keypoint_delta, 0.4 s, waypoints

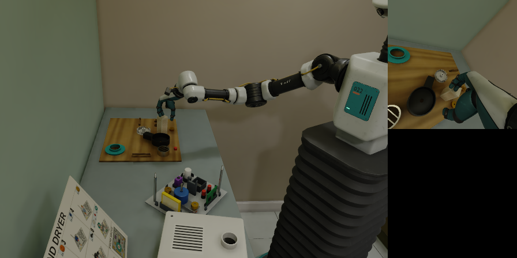R -79 626 1252, 1 100 -1, -77 1 64, 50, tips 15 14 125, 24 79 125, 6 79 125, -10 40 66, -21 39 59. Base. Camera 761, 4 48 88, 100 -8 0

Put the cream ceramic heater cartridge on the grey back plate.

R477508550496500493501498512t500500500i500501500r500500500l500500500 B500500500
